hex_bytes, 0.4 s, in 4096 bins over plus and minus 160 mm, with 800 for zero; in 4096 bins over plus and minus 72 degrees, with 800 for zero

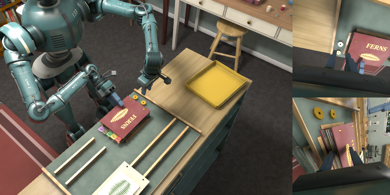R -133 1019 813, 63 56 -53, 44 -83 -36, 49. L -1 947 845, -14 98 11, -64 -1 -76, 29. Base. Camera 1085, 0 76 65, 100 0 0

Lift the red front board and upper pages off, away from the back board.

7FE7E97C36387F28038E8800800800800800800BCC800800800
